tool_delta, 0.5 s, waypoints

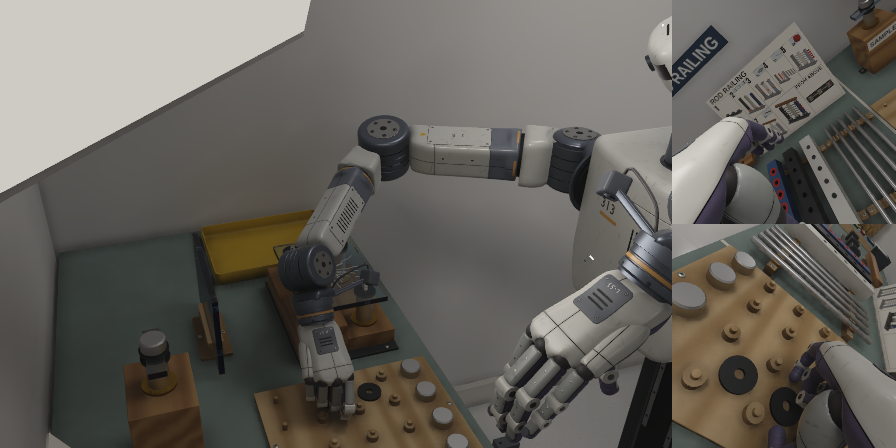R 3 791 795, 0 100 0, 31 0 -95, 31, tips 15 15 107, 16 79 107, 6 43 74, -9 40 65, -21 39 59. L 209 459 470, 0 100 0, 96 0 30, 96, tips 15 12 123, 21 -106 124, 4 -106 125, -13 -107 122, -28 -104 102. Base. Camera 1596, 0 50 87, 100 0 0

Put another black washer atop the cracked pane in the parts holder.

R501472396500500522499t500500500i500500500m500500500r500500501l500500500 L500500500 B500500500
